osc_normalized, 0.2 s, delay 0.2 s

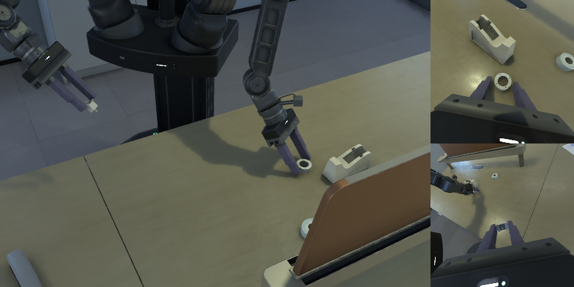R 564 30 235, -4 69 -72, 98 -13 -18, 30. L 377 551 17, 14 57 -81, 97 -24 0, 56. Camera 1389 619 920, -73 -23 -65, -31 95 1

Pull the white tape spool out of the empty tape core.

[0.000, 0.000, 0.000, 0.000, 0.000, 0.000, 1.00, 0.002, -0.008, 0.086, 0.008, -0.002, -0.004, -0.38]
